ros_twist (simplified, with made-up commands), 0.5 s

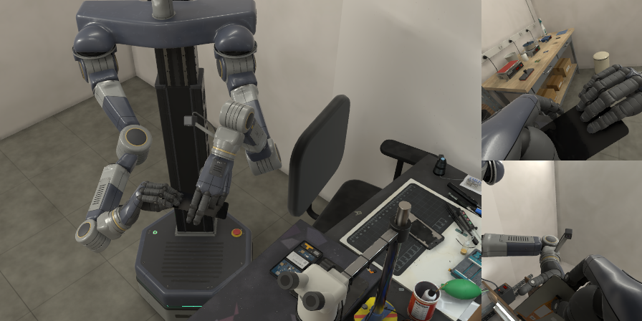R 572 78 1130, 4 100 -6, -35 7 93, 0, tips 16 39 124, 22 52 126, 5 50 125, -13 48 122, -28 49 109. L 580 130 1119, 2 -33 -94, -99 13 -6, 88, tips 15 5 125, 24 -99 126, 6 -99 126, -10 -40 66, -21 -40 59. Camera 1492 278 2074, -75 -3 -66, -2 100 -2

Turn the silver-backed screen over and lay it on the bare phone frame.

right_twist: {linear: {x: 0.000, y: 0.000, z: 0.000}, angular: {x: 0.00, y: 0.00, z: 0.00}}
right_gripper: {position: 0.000}
right_thumb: {thumb_x: 0.000, thumb_y: 0.000, thumb_z: 0.000}
right_index: {index_x: 0.000, index_y: 0.000, index_z: 0.000}
right_middle: {middle_x: 0.000, middle_y: 0.000, middle_z: 0.000}
right_ring: {ring_x: 0.000, ring_y: 0.000, ring_z: 0.000}
right_little: {little_x: 0.000, little_y: 0.000, little_z: 0.000}
left_twist: {linear: {x: 0.001, y: 0.003, z: -0.002}, angular: {x: 0.03, y: 0.00, z: 0.02}}
left_gripper: {position: 0.062}
left_thumb: {thumb_x: 0.000, thumb_y: -0.020, thumb_z: -0.001}
left_index: {index_x: 0.000, index_y: 0.028, index_z: 0.000}
left_middle: {middle_x: 0.002, middle_y: 0.029, middle_z: -0.001}
left_ring: {ring_x: 0.000, ring_y: 0.000, ring_z: 0.000}
left_little: {little_x: 0.000, little_y: 0.000, little_z: 0.000}
